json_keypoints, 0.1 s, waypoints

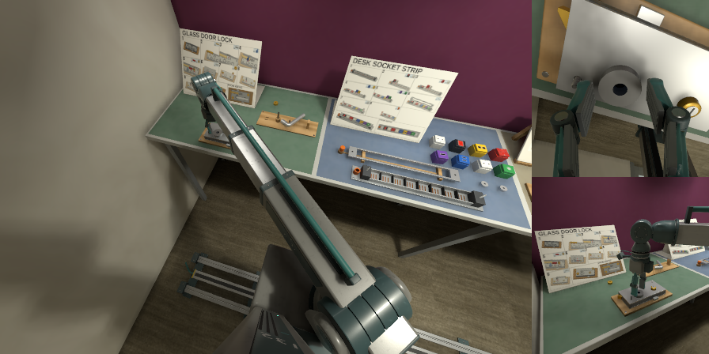R 582 591 947, 0 0 -100, 39 -92 0, 49. Camera 19 189 1642, 48 14 -86, 29 -96 0
{"arm": {"points": [582.3, 590.9, 1066.5, 569.1, 622.2, 946.4, 595.9, 559.1, 946.6]}}

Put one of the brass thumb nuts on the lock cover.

{"arm": {"points": [599.5, 596.3, 1079.4, 582.3, 625.5, 959.3, 617.0, 566.4, 959.5]}}
